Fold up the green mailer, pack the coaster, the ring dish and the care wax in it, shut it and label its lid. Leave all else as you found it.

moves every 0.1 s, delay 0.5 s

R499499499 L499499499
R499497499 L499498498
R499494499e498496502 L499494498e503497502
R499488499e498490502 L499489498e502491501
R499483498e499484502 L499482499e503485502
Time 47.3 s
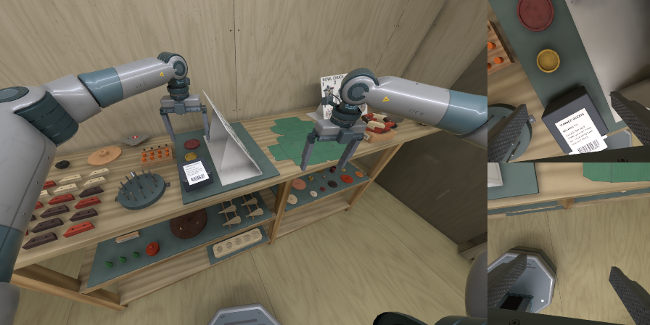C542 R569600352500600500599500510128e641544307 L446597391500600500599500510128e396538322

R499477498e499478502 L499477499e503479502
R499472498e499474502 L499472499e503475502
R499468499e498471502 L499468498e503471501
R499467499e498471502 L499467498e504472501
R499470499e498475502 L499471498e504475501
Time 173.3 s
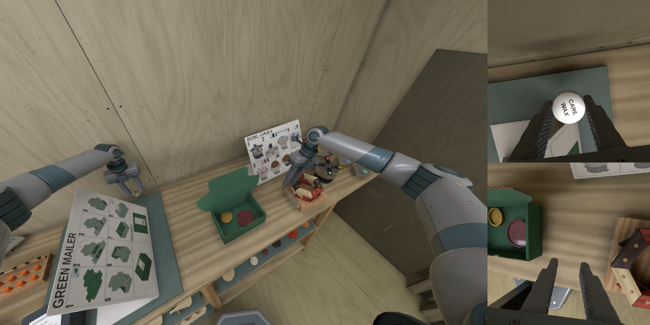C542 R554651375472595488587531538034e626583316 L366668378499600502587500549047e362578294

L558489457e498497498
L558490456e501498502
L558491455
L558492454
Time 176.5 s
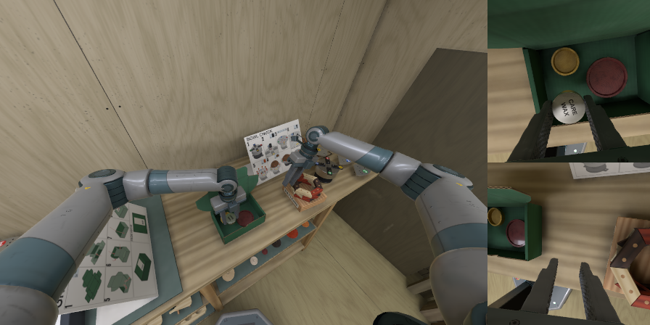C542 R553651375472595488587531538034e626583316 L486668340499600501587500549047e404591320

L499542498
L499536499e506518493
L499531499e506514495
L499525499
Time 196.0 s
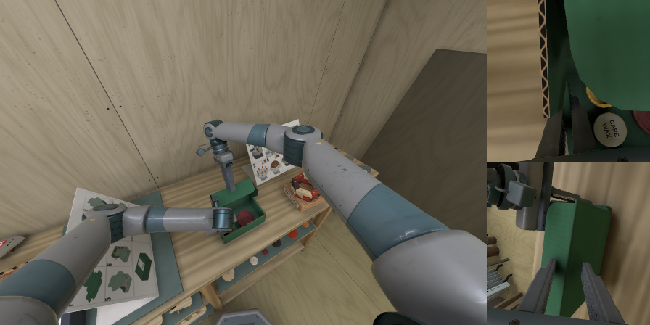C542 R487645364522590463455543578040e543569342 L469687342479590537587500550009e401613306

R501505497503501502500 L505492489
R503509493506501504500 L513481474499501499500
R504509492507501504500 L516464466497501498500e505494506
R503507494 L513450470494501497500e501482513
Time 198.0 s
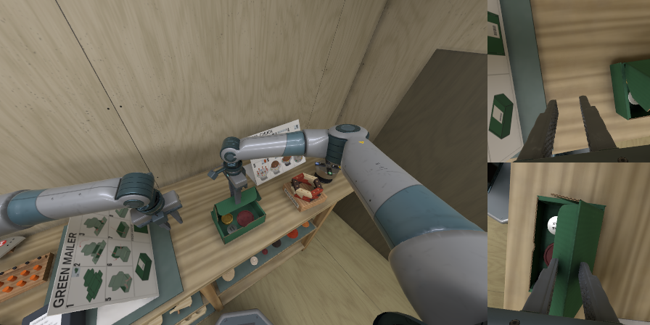C542 R493651354501600501451500587032e574568343 L434644324503598518586489549034e355578285

R507521489520500512500 L455462471503499492500
R507521490520500511500 L458463466503500492500
R506522491520500511500 L460466460503500491500
R505521493520500512500 L462469455503499491500
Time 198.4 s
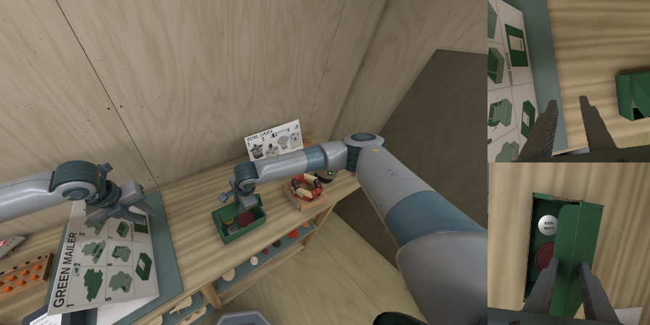C542 R496658348485595528453468583033e589576339 L412630322514596523584477549034e338564253

R504517494516500510500 L471476463503499493500
L485486477
R502504499
hold
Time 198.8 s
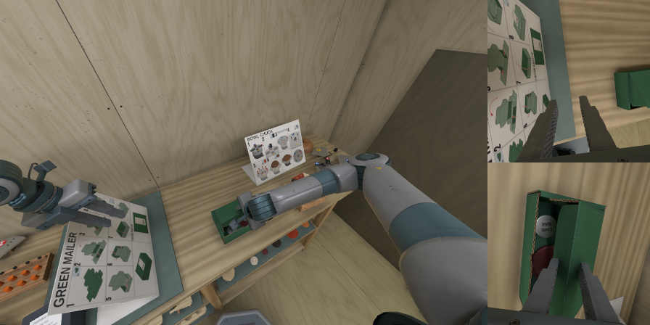C542 R498664345474584547458446573033e595587334 L398618313522594526581468548034e334556230

hold
hold
hold
hold
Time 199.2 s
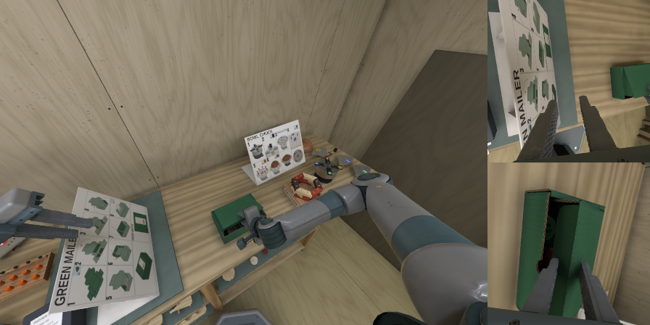C542 R498669344466572560465431563033e601601327 L389611302529591529578460548034e336548204

L502498497
hold
L502499498
hold
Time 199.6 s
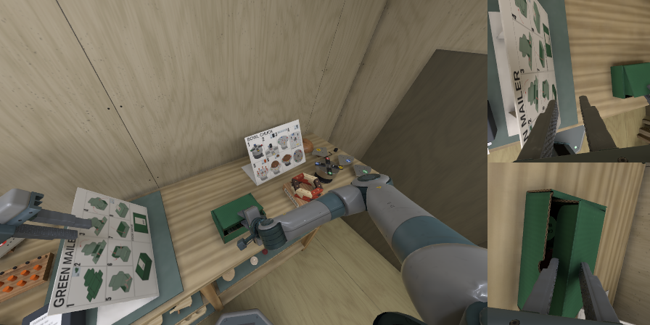C542 R499669344466572560465431563033e601601325 L389611302529591529578460548034e336548204

hold
R505501494495500497512 L490496480501500497536
R508502488488500493500e493483511 L478495462502500494500e517489442
R507502487483500490500e488475517 L469499447503499492500e527487423
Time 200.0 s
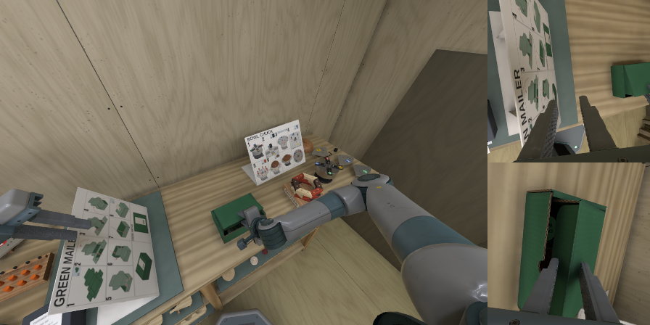C542 R499669344466572560465431563033e601601326 L389611301529591529578460548034e336548203

R505503488481500489500e484472519 L468507443504499491500e531491426
R503504493480500489500 L470517445504499492500e532495435
R503504496480500489500 L472525447503500492500e530501446
R503505497480500489500 L475532450503500493500e527506457
R503506497481500489500 L476536451503500493500e525511462
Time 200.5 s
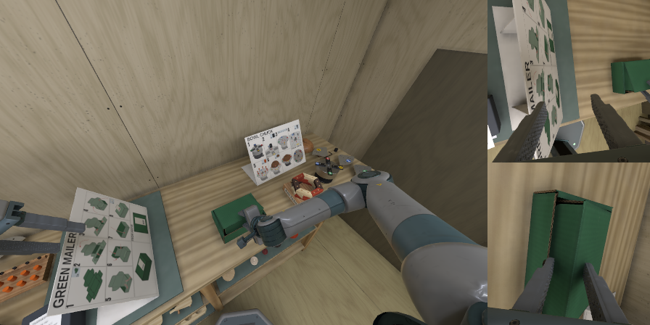C542 R500670341469578554461438568046e601599326 L384611293533590530576456548070e339546194

R502505497482500490500 L478540452503500493500
R502505497482501490500 L480542453503500493500
R502504497482501490500 L482545455502500493500
R501505498483500491500e484495506 L482546456502499494500e512524485
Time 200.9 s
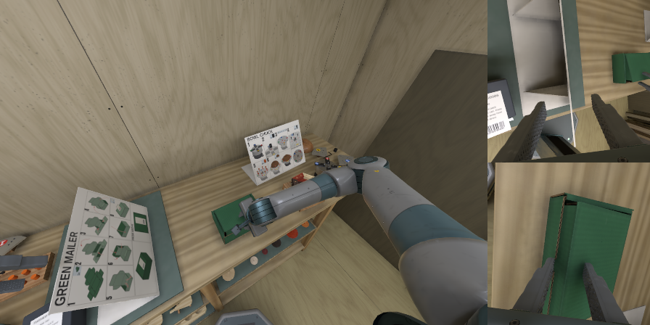C542 R501671340481592534455461580045e595589334 L373617275542584534571446546070e350544171

R501506499489500494500e483498504 L482547457502499494500e510528488
R501508499 L483548457502500494500
R501506498 L484548457502500494500
L485546460502500495500
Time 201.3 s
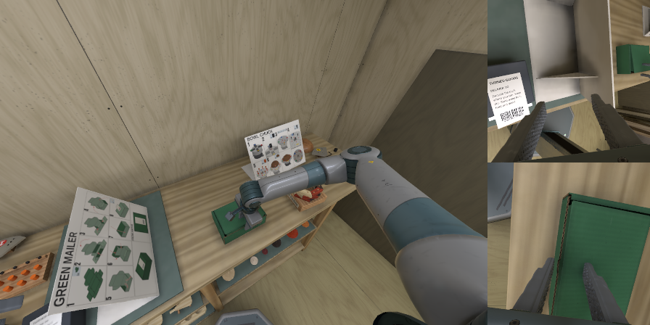C542 R502673339493599513452485586045e589583338 L365631259549578538565438543070e358549158

R501501499500500500500 L490532472
L495516486501500499500
hold
hold
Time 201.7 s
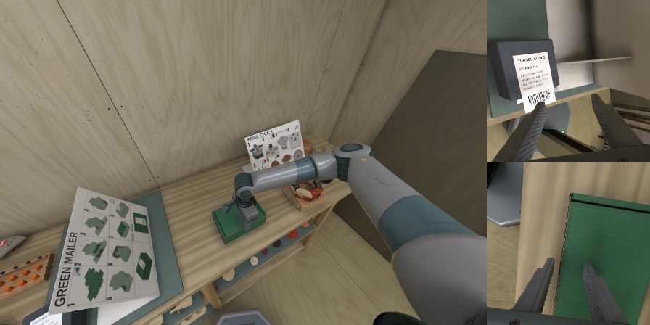C542 R502676339500600500451500587045e583582339 L359649244556572541559431542070e363559153

hold
hold
hold
L501499500
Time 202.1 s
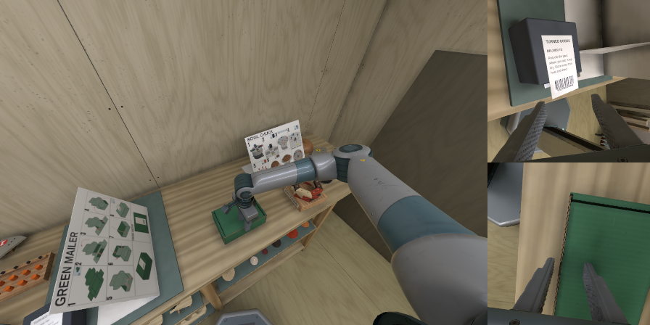C542 R502676339500600500451500587045e583583340 L355659235559569543556428540070e364567153

L500499501
hold
hold
L501499500
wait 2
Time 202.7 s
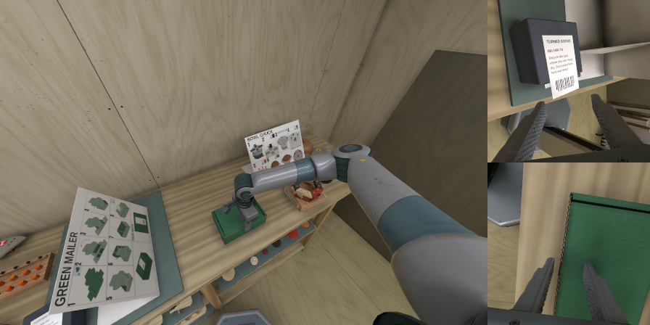C542 R502676339500600500451500587045e583583339 L355659235558569542556428540070e364567153

R501488499 L507507504
R501476499 L512515509500501500500
R501466499 L515519511
R501466499 L514517510
R501476499 L513514508
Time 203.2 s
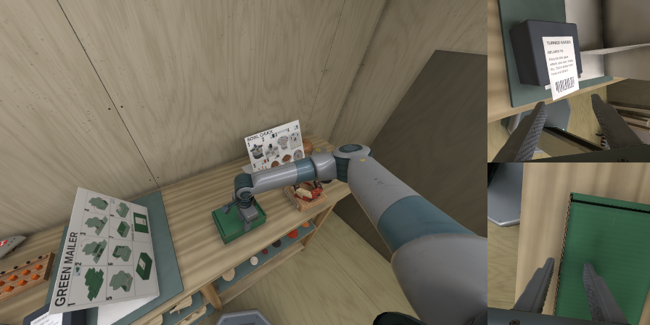C542 R502676339500600500451500587045e583583339 L355659236558569542556428540070e364567153

L512512507
R502496499
L504503502
L502500500
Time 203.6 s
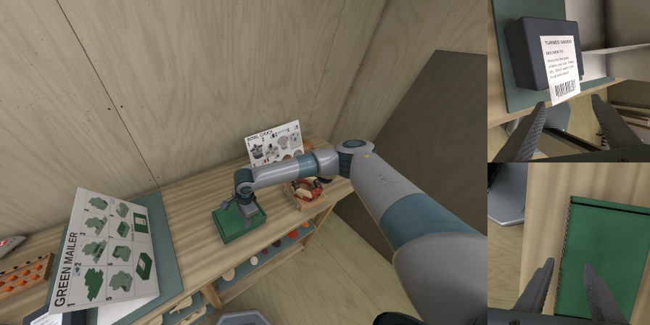C542 R502668339500600500451500587045e584579340 L358664239559569542556428540070e363569155

hold
hold
hold
hold
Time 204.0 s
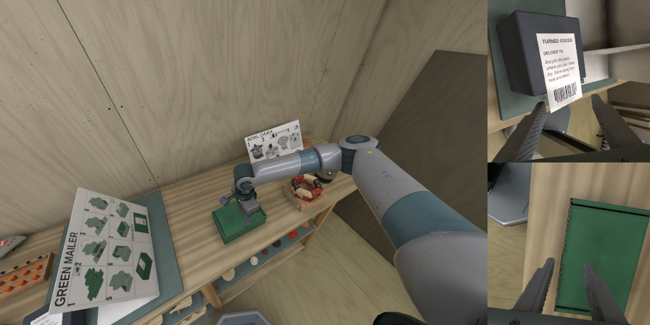C542 R502664339500600500451500587045e584576341 L362668241559569542556428540070e362572156

R502499500
hold
hold
R502500499
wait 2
R501499499
L501499499500500500460
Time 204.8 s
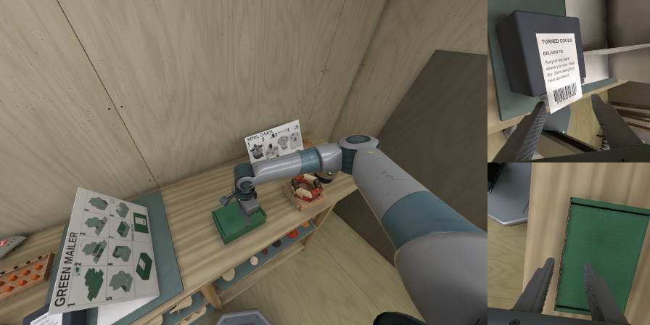C542 R502664339500600500451500587045e585576341 L362669241559569542557428540070e362572156

L501499499500500500460
L501499499500500500460
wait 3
L501499499500500500460
L501499499500500500471
hold
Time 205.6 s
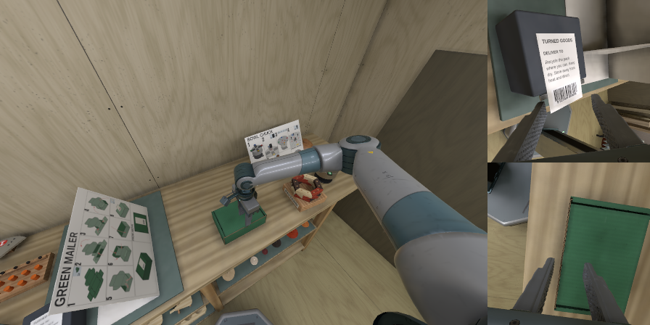C542 R502664339500600500451500587045e585576341 L362669241559569542556428540070e362572156

hold
L502495501
L502487500
L501478499
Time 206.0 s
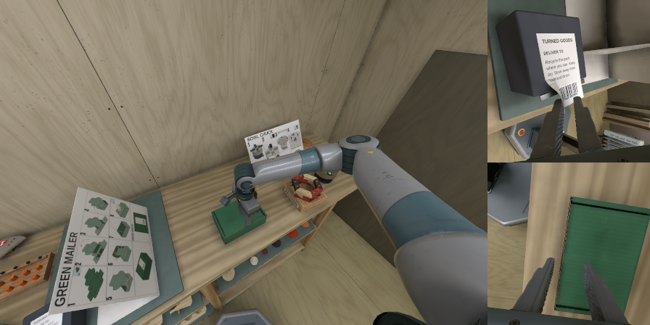C542 R502664339500600500451500587045e585576341 L361669241559569542556428541000e362572156

L501472498
L501467498
L501463499
L501457500
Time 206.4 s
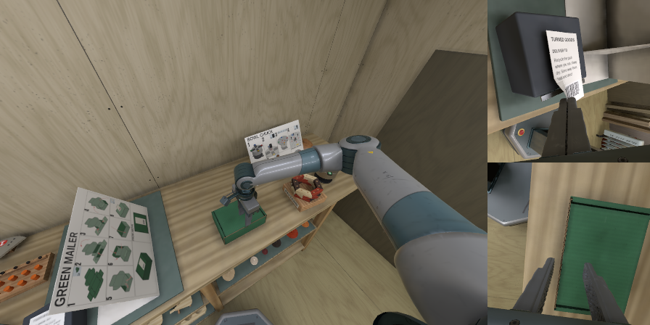C542 R502664339500600500451500587045e585576340 L362668241559569542556428540000e362572156

L502452500e507480491
L502458499
L502474498
hold
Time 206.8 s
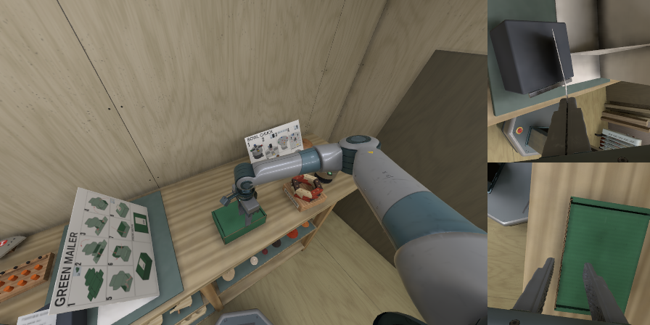C542 R502664339500600500451500587045e585576341 L362657241559570542557428540000e363565153

L501497500
hold
hold
R502496507496510500460 L502477509500501501500
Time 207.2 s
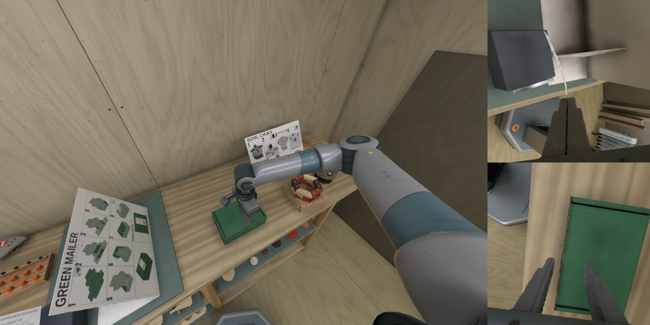C542 R502665339500600500451500587045e585576340 L362644241558570542557428540000e365560150

R502494514492519499460 L503454519499501502500
R502492519489527499469 L505438528498501503500
R502492520489528499500 L507436532498501502500e491476510
R502492521489529499500e499500501 L509437535499501502500
